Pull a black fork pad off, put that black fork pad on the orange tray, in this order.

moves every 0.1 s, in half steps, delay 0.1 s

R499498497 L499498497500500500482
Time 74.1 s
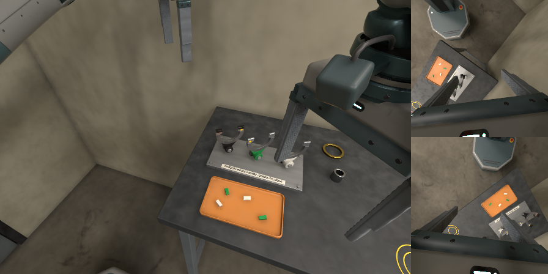C544 R541564296500600500457500590128e540530218 L481551396500600500456500590128e404514416

L505506491500502500500
L516518484500504500475e513488494
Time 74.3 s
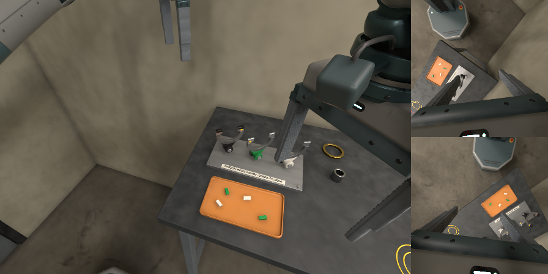C544 R541564296500600500457500590128e540530218 L481551396500600500456500590110e404514416

L530534471500508500500e526492492
L545550461500510500482e541498489
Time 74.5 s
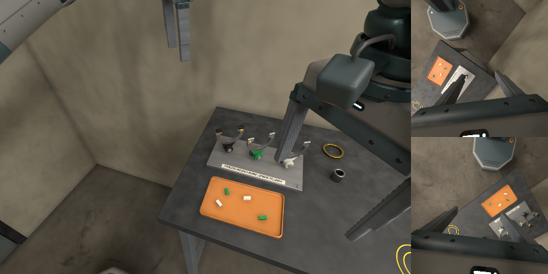C544 R541564296500600500457500590128e540530218 L484554394500600500458500591091e406513415

L557564452500512500500
L566576445500512500481
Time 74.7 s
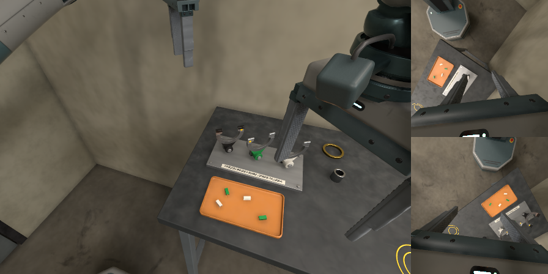C544 R541564296500600500457500590128e540530218 L487557392500600500460500592073e407513415

L572584442501512498500
L574588439501512498482
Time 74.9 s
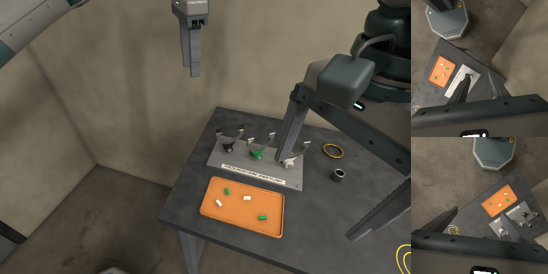C544 R541564296500600500456500590128e540530218 L492564388499600500463500593054e412514414

R498498496 L571590440501514498500
L568594442501514498500e577536475
